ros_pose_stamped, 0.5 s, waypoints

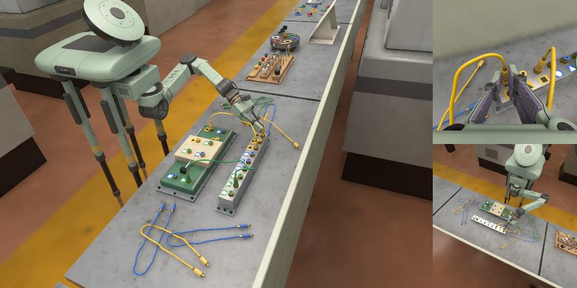R 738 77 108, 80 -30 -52, -37 -93 -3, 13. Base. Camera 1081 -939 893, -38 68 -63, 90 42 -9
pose: {position: {x: 0.7385, y: 0.0773, z: 0.1082}, orientation: {x: 0.853, y: -0.174, z: 0.486, w: 0.079}}
gripper: {position: 0.0127}
base: {forward: 0.0000, left: 0.0000, turn_left: 0.000}

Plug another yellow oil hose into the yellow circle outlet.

pose: {position: {x: 0.7402, y: 0.0767, z: 0.0896}, orientation: {x: 0.862, y: -0.172, z: 0.471, w: 0.077}}
gripper: {position: 0.0000}
base: {forward: -0.0002, left: -0.0002, turn_left: 0.000}
